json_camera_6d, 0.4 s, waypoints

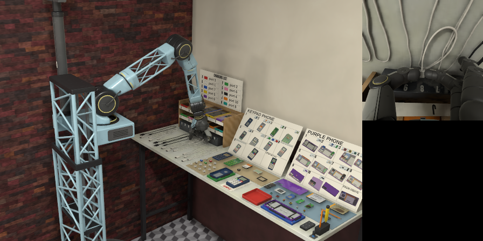R 147 125 2708, 19 80 57, -71 -29 64, 8, tips 0 -17 158, 30 95 176, 0 14 160, -30 101 174. Camera 1063, 1 -94 -34
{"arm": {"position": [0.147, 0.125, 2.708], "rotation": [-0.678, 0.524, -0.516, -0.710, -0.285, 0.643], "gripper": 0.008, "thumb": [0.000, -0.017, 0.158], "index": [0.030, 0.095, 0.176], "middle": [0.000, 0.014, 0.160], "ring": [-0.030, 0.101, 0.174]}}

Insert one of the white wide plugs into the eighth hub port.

{"arm": {"position": [0.146, 0.123, 2.707], "rotation": [-0.694, 0.460, -0.554, -0.706, -0.282, 0.650], "gripper": 0.000, "thumb": [0.000, -0.008, 0.152], "index": [0.030, 0.094, 0.177], "middle": [0.000, -0.002, 0.150], "ring": [-0.030, 0.100, 0.174]}}
